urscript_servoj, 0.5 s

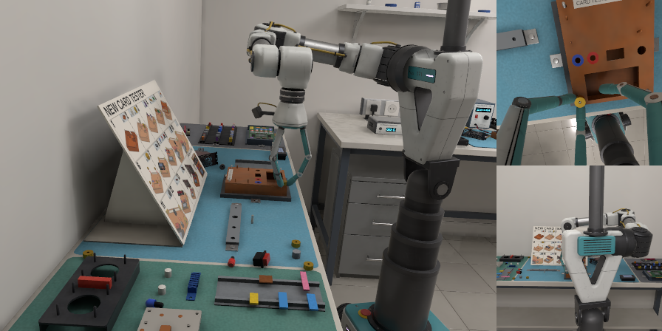R joints 104 23 -99 105 -84 83 42, 435 28 47, 0 0 -100, -78 -63 0, 31, tips 0 -12 199, 37 21 199, -8 8 199. Torso joints 291. Base. Camera 739 961 398, -21 -93 -31, -98 20 6
servoj([1.8119, 0.4058, -1.7249, 1.8345, -1.4634, 1.4471, 0.7344])
rq_move(209)
set_thumb([0.000, -0.012, 0.199])
set_index([0.037, 0.021, 0.199])
set_middle([-0.008, 0.008, 0.199])
set_torso([0.291])
set_base([0.000, 0.000, 0.0000])

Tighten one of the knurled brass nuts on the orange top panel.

servoj([1.7811, 0.4201, -1.6885, 1.8356, -1.4854, 1.4763, -0.0403])
rq_move(224)
set_thumb([0.000, -0.005, 0.197])
set_index([0.040, 0.024, 0.199])
set_middle([0.003, -0.002, 0.195])
